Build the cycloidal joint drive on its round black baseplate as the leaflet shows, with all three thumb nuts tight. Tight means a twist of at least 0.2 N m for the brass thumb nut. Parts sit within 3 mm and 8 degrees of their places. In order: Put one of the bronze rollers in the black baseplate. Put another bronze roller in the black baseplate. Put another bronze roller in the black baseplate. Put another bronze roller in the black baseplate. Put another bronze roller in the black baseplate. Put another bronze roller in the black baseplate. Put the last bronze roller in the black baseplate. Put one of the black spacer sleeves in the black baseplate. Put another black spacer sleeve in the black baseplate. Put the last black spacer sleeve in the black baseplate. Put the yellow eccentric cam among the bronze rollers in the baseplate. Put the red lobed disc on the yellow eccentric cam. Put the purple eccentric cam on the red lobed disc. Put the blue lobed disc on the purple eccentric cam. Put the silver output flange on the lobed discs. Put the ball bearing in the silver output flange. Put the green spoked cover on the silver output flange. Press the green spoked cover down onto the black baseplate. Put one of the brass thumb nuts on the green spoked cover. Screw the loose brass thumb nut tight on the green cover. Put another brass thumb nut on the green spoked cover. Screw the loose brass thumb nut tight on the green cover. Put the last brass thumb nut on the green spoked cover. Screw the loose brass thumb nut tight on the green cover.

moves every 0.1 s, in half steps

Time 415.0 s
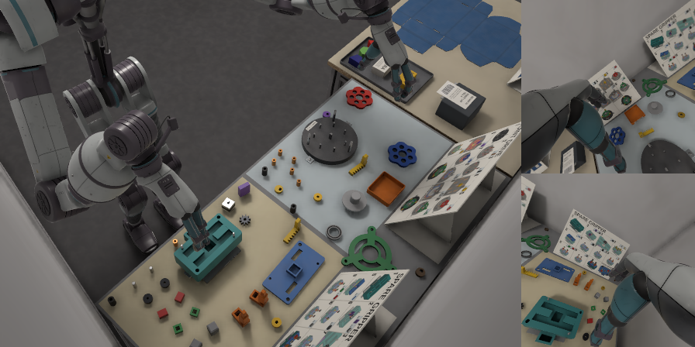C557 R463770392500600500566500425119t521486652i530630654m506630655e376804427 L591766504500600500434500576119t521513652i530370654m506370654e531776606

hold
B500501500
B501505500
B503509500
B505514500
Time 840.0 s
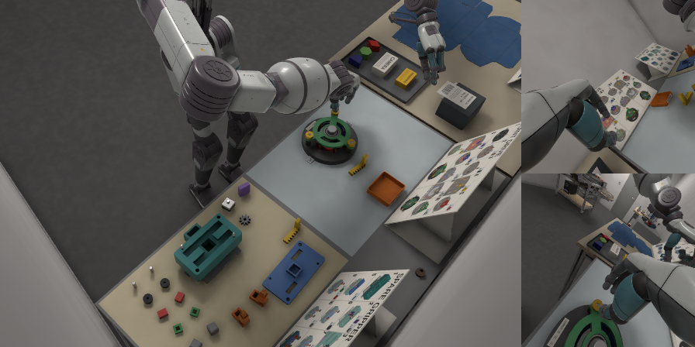C557 R574825534501600501559498581033t521531653i534585655m509585654e476724451 L645802543517583447489555583019t522469653i523415655m509446592e609731696

R491510498500470500500t500499500
R493512496502472501500t501500500
R493512496502472501500
R494510498500478500500e506520505
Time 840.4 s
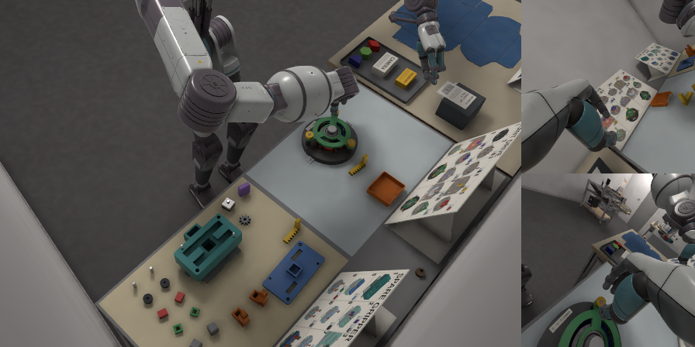C557 R572827533501600502540498591034t522531653i534585655m509585654e475734451 L645802544517583447489555583019t522469653i523415655m509446592e609731696

Re507502504
hold
hold
hold
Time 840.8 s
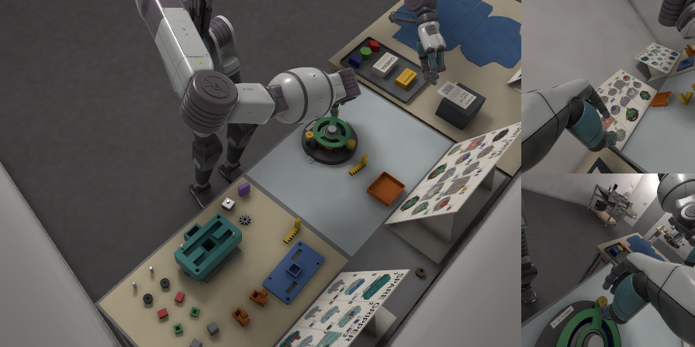C557 R572828533501600502536498593034t522531653i534585655m509585654e475734451 L645802543517583447489555583019t522469653i523415655m509446592e609731696

hold
hold
R498500499 L501502498
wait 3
R500508497
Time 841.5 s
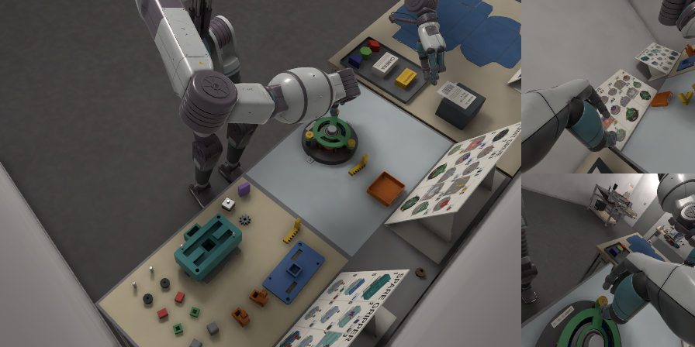C557 R571828533501600502536498593034t522531653i534585655m509585654e475734451 L645802543517583447489555583019t522469653i523415655m509446592e609731696

R500516497
R500522497 L500500500
R500520500
R500518500
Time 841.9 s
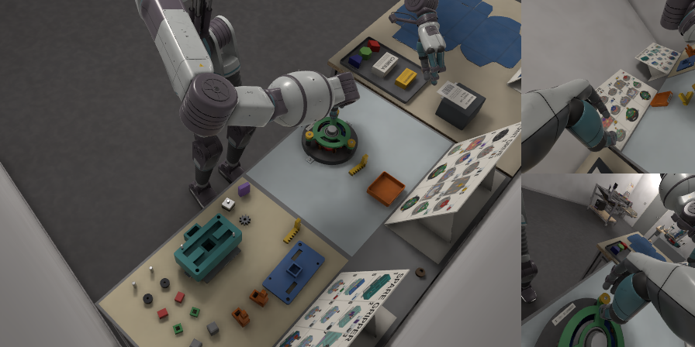C557 R571831532501600502536498593034t522531653i534585655m509585654e475737451 L645802543517583447489555583019t522469653i523415655m509446592e609731696

R500514500
hold
Rt499500500
hold
hold
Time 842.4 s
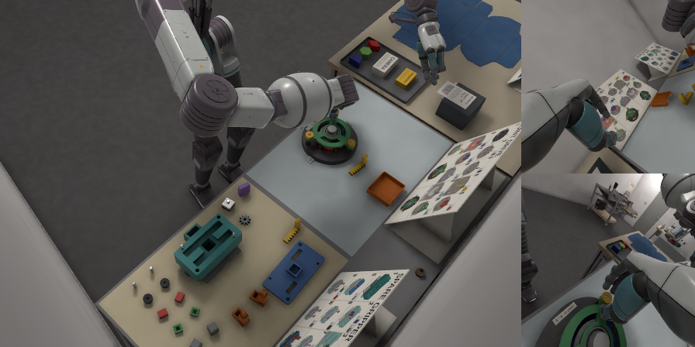C557 R571833532501600502536498593034t522531653i534585655m509585654e475738452 L645802543517583447489555583019t522469653i523415655m509446592e609731696

Rt500504500i500497500m500497500
Rt500505500i500493500m500493500
Rt500505500i500495500
Rt500505500i500495500m500495500
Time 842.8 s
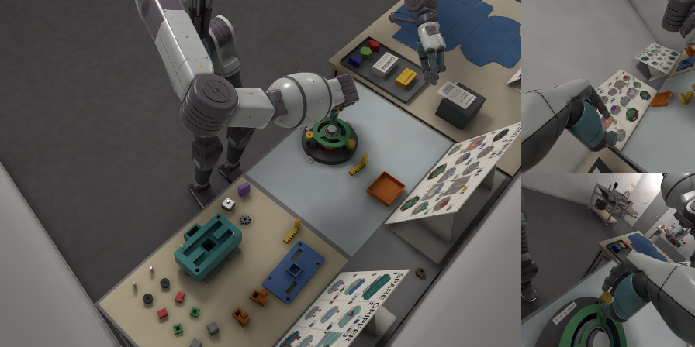C557 R571833532501600502536498593025t522534654i534580655m509579654e475738452 L645802543517583447489555583019t522469653i523415655m509446592e609731696

Rt500505500i500495500m500495500
Rt500506500i500498500
Rt500502499m500499499
Rt500509497i499496498m499497498
Rt501515495i499492497m499494497
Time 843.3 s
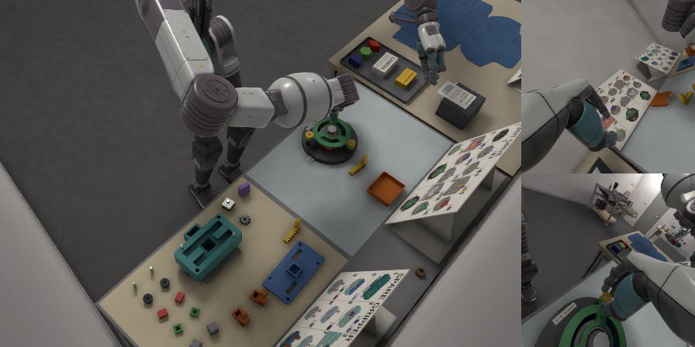C557 R571833532501600502536498593019t522537653i534577655m509577654e476738452 L645802543517583447489555583019t522469653i523415655m509446592e609731696

Rt501518495i499491497m499492497
R500502500500506500500
R500502500500516500500i498491497m500492497
R500502500500530500500t502517495e497466495
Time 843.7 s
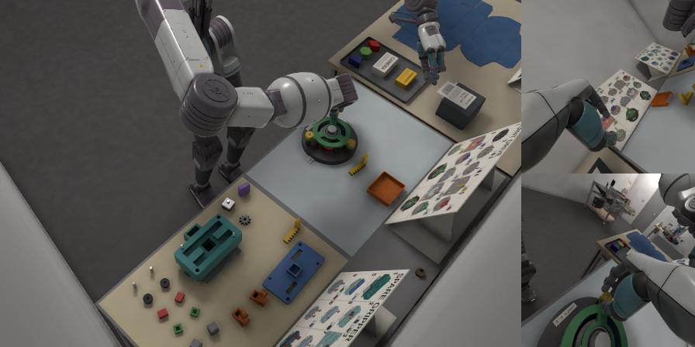C557 R571833532500600502541498591016t521539653i534577654m508576654e475736451 L645802543517583447489555583019t522469653i523415655m509446592e609731696

R502502501500544500500
R502502501500550500500
R502502501501546498500e506442502
R502502501501542498500t507517495e491484498
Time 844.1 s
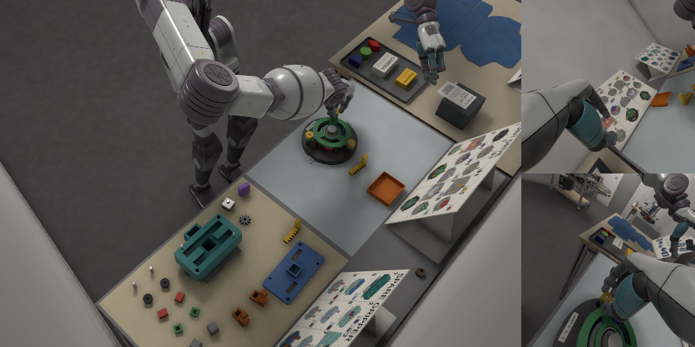C557 R571833532500600501567499574016t516539652i534576654m509576654e476724451 L644802543517583447489555583019t522469653i523415655m509446592e609731696

R500502503500542500500e466544487
R500502503500546500500t510517495e449590483
R499502502501552498500
R500502500500554497500t513518495i499493498
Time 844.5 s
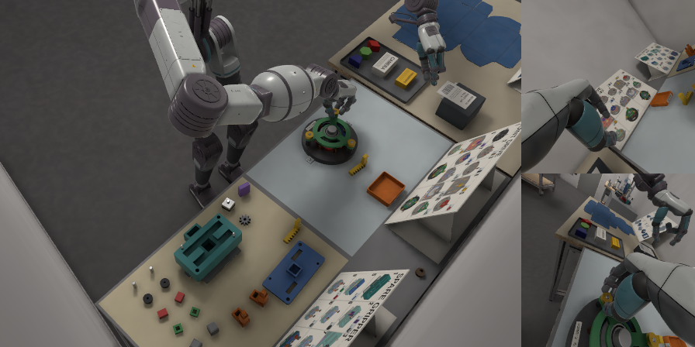C557 R571833532500600501587499549015t515539652i534576654m509575654e468737449 L645802543517583447489555583019t522469653i523415655m509446592e609731696

R500502503498556499500
R502502501498556499500
R502502501498556499500e490572515
R502500501498556499500
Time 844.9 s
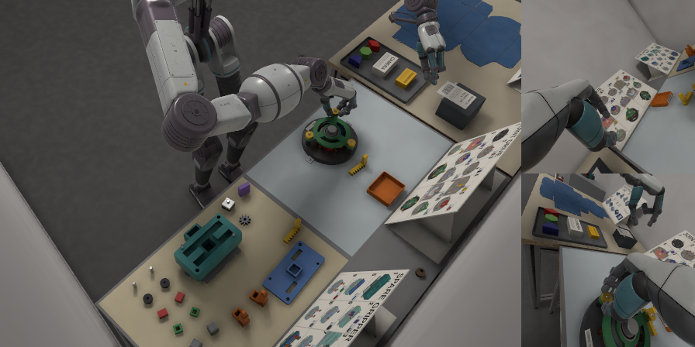C557 R571833533501600501599499512016t517539652i534575654m509575654e463753450 L645802543517583447489555583019t522469653i523415655m509446592e609731696

R503500500498550499500t512518495i498492498
R503502500497542500500
R500500503497532500500
R502500504497524500500e518520513
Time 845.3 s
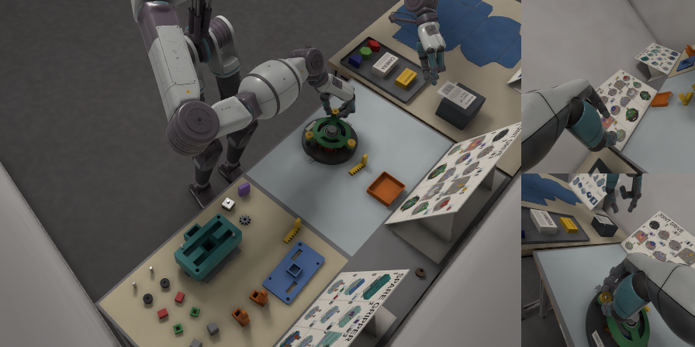C557 R571833532501600500599499484015t518539652i535576654m509572653e464763454 L645802543517583447489555583019t522469653i523415655m509446592e609731696

R502500504497516500500t513519495i497490497m500497499
hold
hold
hold
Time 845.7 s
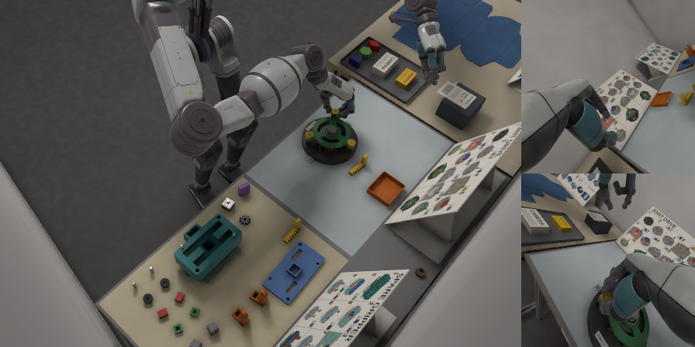C557 R571833533502600499597498475016t522538653i534576655m509574653e466764454 L645802543517583447489555583019t522469653i523415655m509446592e609731696

R503502500500502500500
R502502501500514500500t508528490i497486495m499491496
R502502501500528500500t509534487i497483494m499488495
R502502501499544502500i497483493m499488494e531532526
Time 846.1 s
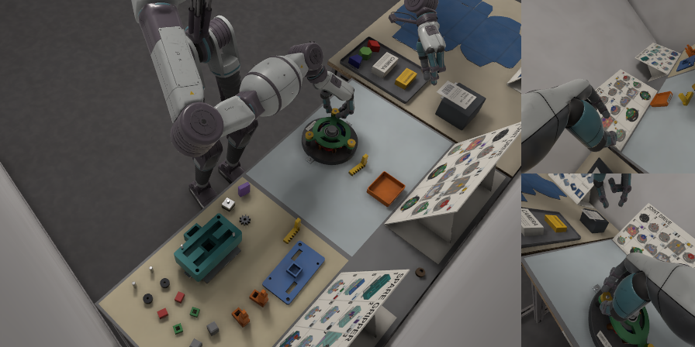C557 R571833533502600500594498467015t521539653i534576654m508574653e467767456 L645802543517583447489555583019t522469653i523415655m509446592e609731696

R501502498499554502500t511534486
R501502498499554502500i496483493
R501502498499546502500e538534532
R501502498497534503500
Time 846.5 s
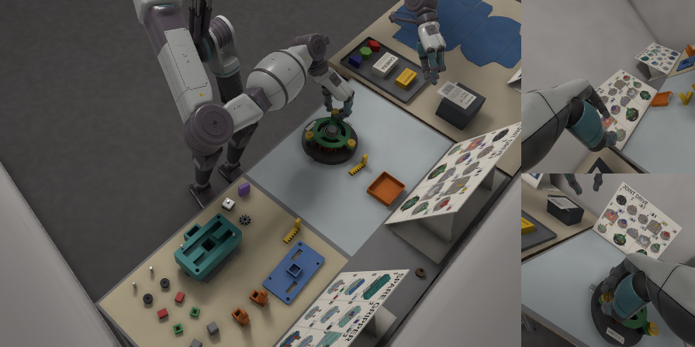C557 R571833533502600500577498437015t520539653i534575654m508575654e473774462 L645802544517583447489555583019t522469653i523415655m509446592e609731696

R501502496496524502500
R500500494497514500500
R500502494499508502500
hold
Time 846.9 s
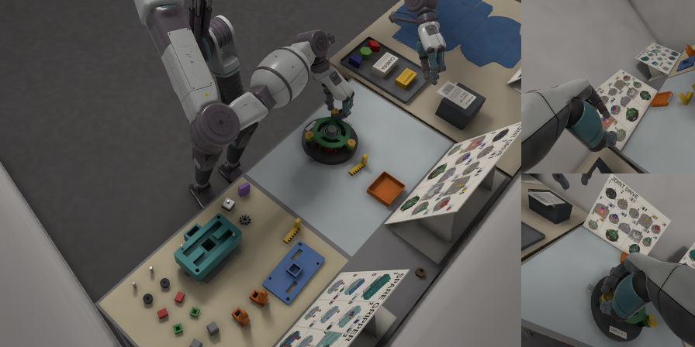C557 R571833533502600499570498429015t521539653i534574654m508576654e476776465 L645802543517583447489555583019t522469653i523415655m509446592e609731696

hold
Rt508525491i498488496m500488495
Rt503509498i499496499m500496499
Rt500499500i500501500m500501500
R498502496
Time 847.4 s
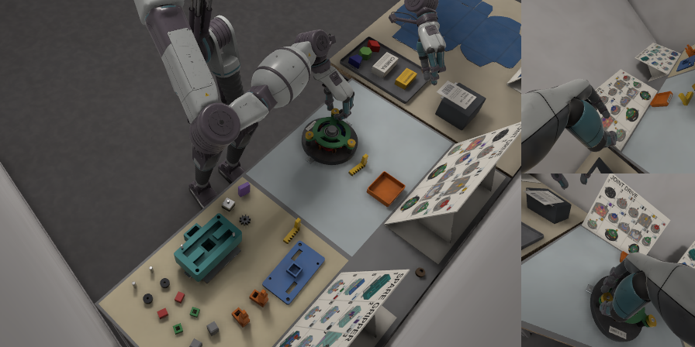C557 R571833533501600499570498428019t521536653i534575654m508576654e476776465 L645802543517583447489555583019t522469653i523415655m509446592e609731696

Ri500501500m500501500
Rt500501500i500501500m500501500
Rt500499500i500503500m500503500
Rt500494499i499508500m500507500
Rt501494499i499509500
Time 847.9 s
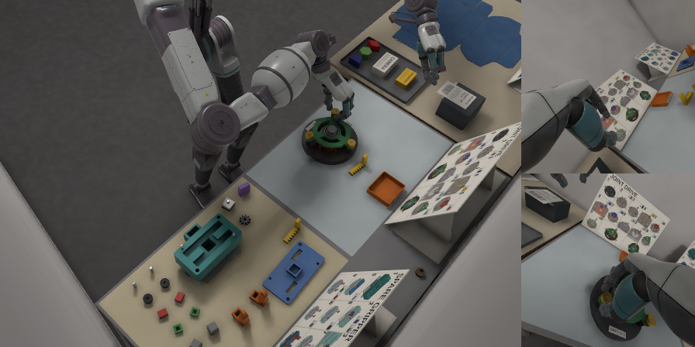C557 R571833533501600498569498428025t521534653i534580654m508580654e476776465 L645802543517583447489555583019t522469653i523415655m509446592e609731696

Rt501496500i500505500m501504500
Rt500499501m501502501
hold
Rt500501500
R500500500t500501500i500500501m500501500
hold
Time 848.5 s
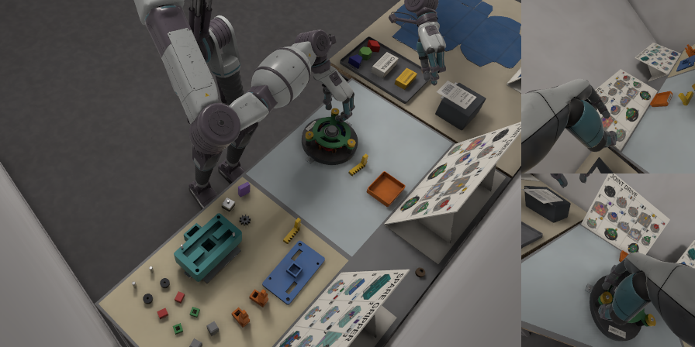C557 R571833533501600498570498428033t522531653i534585655m509584654e476776465 L645802543517583447489555583019t522469653i523415655m509446592e609731696

R500498500500498500500m500501500
R498488499500490500500
R498474496500478500500
R489464485500456500500e455446454
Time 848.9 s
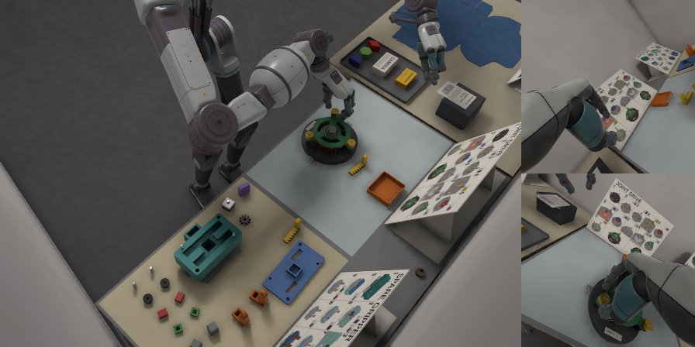C557 R571830532501600498577498437033t522531653i534585655m509585654e475774463 L645802543517583447489555583019t522469653i523415655m509446592e609731696

R476462472501436498500e422424434
R462470461503422500500e391414427
R458482454503416500500e379414435
R456488450503414500500e383410446
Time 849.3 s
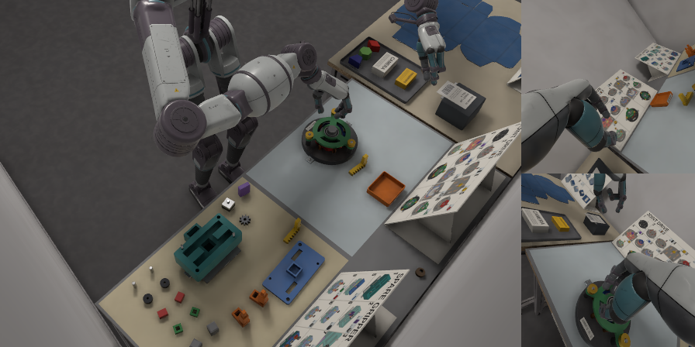C557 R563825524501600498599498487033t522531653i534585655m509585654e457757450 L645802543517583447489555583019t522469653i523415655m509446592e609731696

R457494451504416501500e400404458
R461498457504426501500e429408469
R470498461504438501500e457410480
R471500466504444501500e478416486
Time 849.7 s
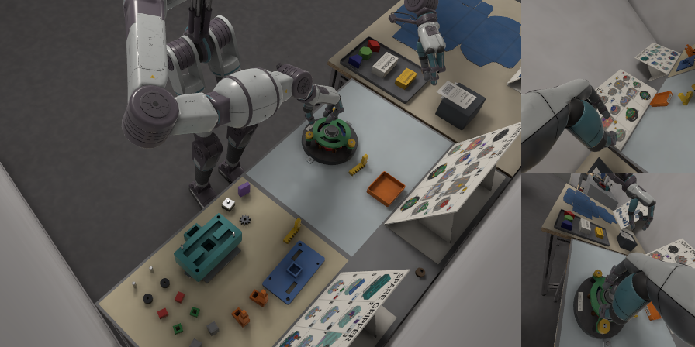C557 R556824516501600499593499538033t522531653i534585655m509585654e442739443 L645802543517583447489555583019t522469653i523415655m509446592e609731696

R477498468504448501500e495414491
R478502471504454501500e507424495
R479504472502458501500
R481508473502456501500
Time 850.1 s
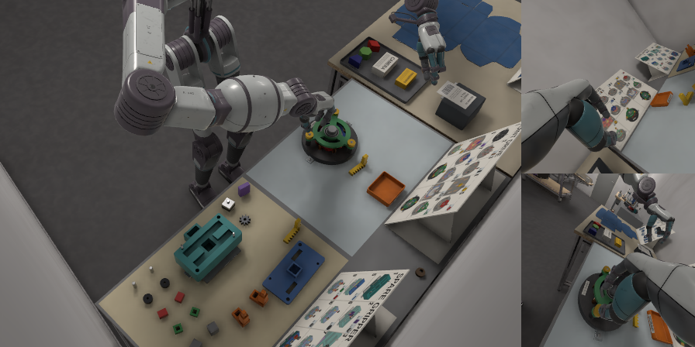C557 R551825510502600500575498566033t522531653i534585655m509585654e441725442 L645802543517583447489555583019t522469653i523415655m509446592e609731696

R481516479500454503500
R486518483502460501500
R492512491502476501500
hold
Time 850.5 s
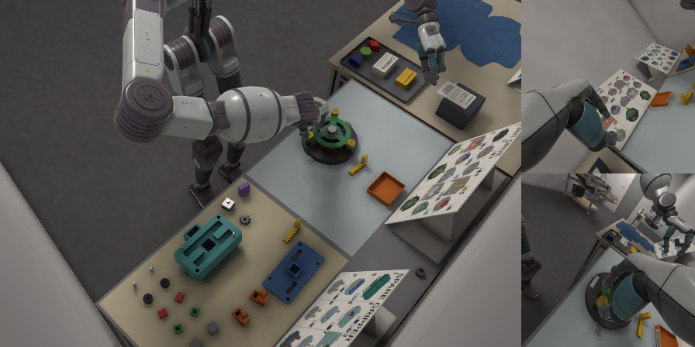C557 R548828507501600502558498581033t522531653i534585655m509585654e439732442 L645802543517583447489555583019t522469653i523415655m509446592e609731696

hold
hold
hold
R501510498
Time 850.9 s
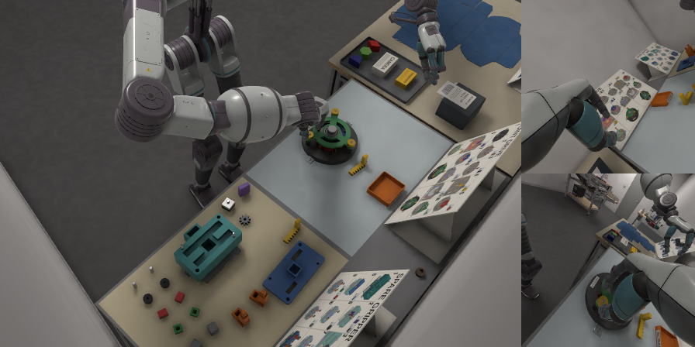C557 R548828508501600502558498582033t522531653i534585655m509585654e439732442 L645802543517583447489555583019t522469653i523415655m509446592e609731696

R501516498
R500522500
R500520500
R500518500
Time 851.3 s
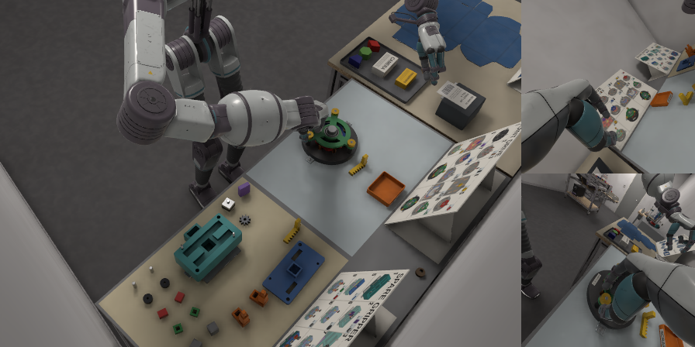C557 R548832507501600502558498581033t522531653i534585655m509585654e440734442 L645802543517583447489555583019t522469653i523415655m509446592e609731696

R500512500
hold
hold
R500502500
hold
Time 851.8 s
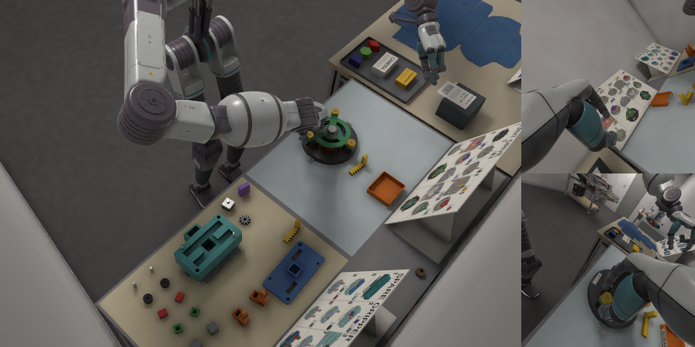C557 R548833507501600502558498582033t522531653i534585655m509585654e440735442 L645802543517583447489555583019t522469653i523415655m509446592e609731696

hold
hold
Rt500504500i500495500m500497500
Rt500505500i500493500m500493500
Rt500505500i500493500m500495500
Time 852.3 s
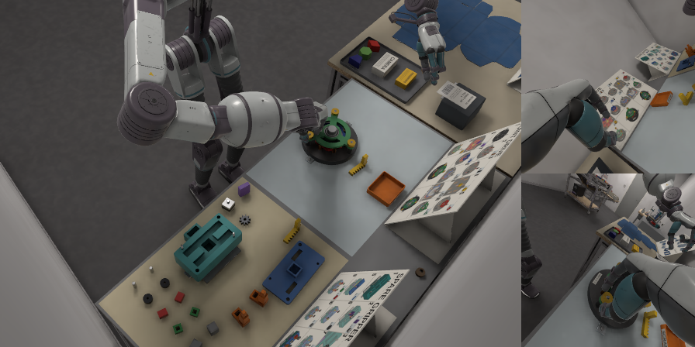C557 R548833507501600502558498582027t522534653i534581655m509582654e440735442 L645802543517583447489555583019t522469653i523415655m509446592e609731696

Rt500504500i500494499m500495500
Rt499500500i500498500m500499500
Rt500505499i499497499m500498499
Rt501512497i499494498m500496498
Rt502518494i498491497m500493497
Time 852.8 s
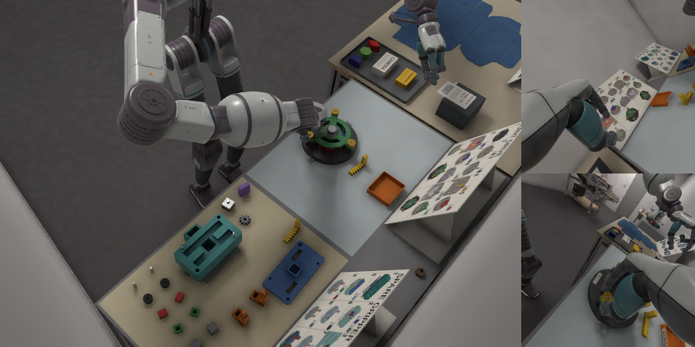C557 R548833507501600502558498582019t522537653i534576655m509577653e440735442 L645802543517583447489555583019t522469653i523415655m509446592e609731696

R500500500500506500500
R500498500500516500500t501518495i498490497m499493498
R500498500500528500500t501517495e494472498
R502500501500540500500
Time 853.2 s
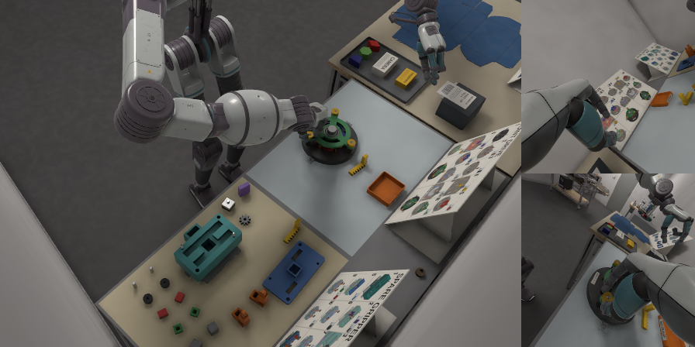C557 R548833507501600501569499572017t520539652i533575654m508576654e439733442 L645802543517583447489555583019t522469653i523415655m509446592e609731696

R502500501500548500500t503511497i499493498m500496498e478492498
R502500501500550500500t504513497m500495498e457540501
R502500501498552499500t506517496i499493498m500494498e446574505
R500500500498554499500t508518495m500493497
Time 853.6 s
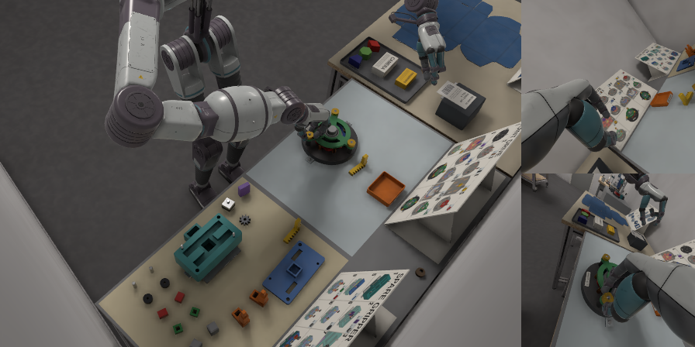C557 R548833508501600501590499543016t516538652i534573654m509576654e433738442 L645802543517583447489555583019t522469653i523415655m509446592e609731696

R501500498498554499500
R503500497498556499500t511518495m500492497
R504500495498556499500
R505500494498556499500
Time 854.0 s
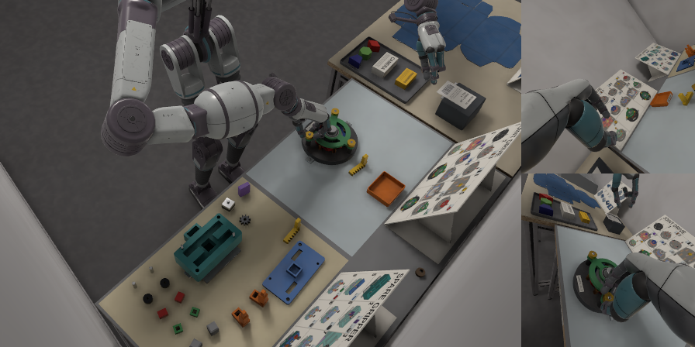C557 R548833508501600501600499506016t520538653i534572654m509578654e426752445 L645802544517583447489555583019t522469653i523415655m509446592e609731696

R504500493498556499500m499489496
R502500494498558499500e513552516
R501500496497554500500
R501500496497546500500
